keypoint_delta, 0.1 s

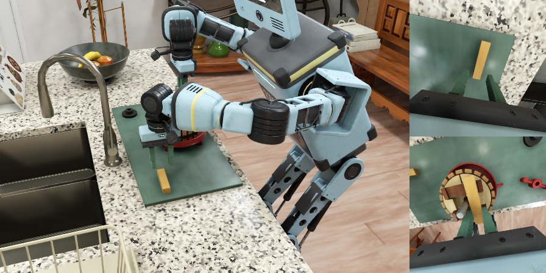R -76 636 1338, 0 100 -1, -34 0 94, 21. L -130 741 1079, 0 100 1, -96 0 -28, 40. Base. Camera 814, 0 52 86, 100 0 0

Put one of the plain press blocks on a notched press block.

R500502500503500490496500510 L500500500
